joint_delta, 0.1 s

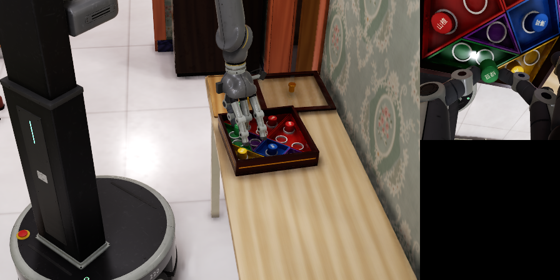R joints 50 60 -15 110 41 10 14, 254 -455 776, -6 -13 -99, -42 -89 15, 23, tips 0 -25 176, 30 95 177, 0 22 178, -30 95 176. Torso joints 871. Base. Camera -956 -1279 1814, 63 49 -60, 61 -79 0

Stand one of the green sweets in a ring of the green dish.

R505511506493503493501485t500511496i500500500m500485495r500500500 B500500500
